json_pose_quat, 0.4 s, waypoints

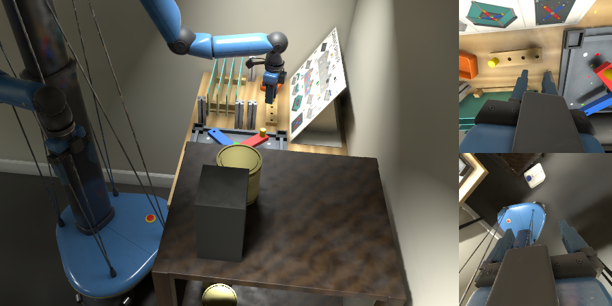R 233 -215 190, 14 0 -99, 0 -100 0, 94. L 467 480 120, 0 0 -100, 21 -98 0, 31. Base. Camera 1025 -688 1043, -39 62 -69, 84 55 2
{"right": {"position": [0.233, -0.215, 0.190], "rotation": [0.000, 0.997, 0.002, 0.072], "gripper": 0.094}, "left": {"position": [0.467, 0.480, 0.120], "rotation": [0.002, 0.994, 0.106, 0.000], "gripper": 0.031}, "base": [0.000, 0.000, 0.000]}

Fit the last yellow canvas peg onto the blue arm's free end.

{"left": {"position": [0.422, 0.590, 0.073], "rotation": [0.000, 0.994, 0.106, 0.000]}}
